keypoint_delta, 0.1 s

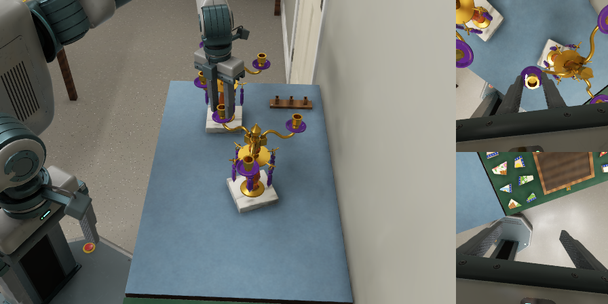R -258 641 384, 0 100 0, -50 0 -87, 128. L -14 813 969, 5 100 -4, 77 -6 -64, 40. Base. Camera 1821, 0 71 71, 100 0 0

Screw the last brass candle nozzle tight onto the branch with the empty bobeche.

R500500500 L500500500471501503529499497 B500500500
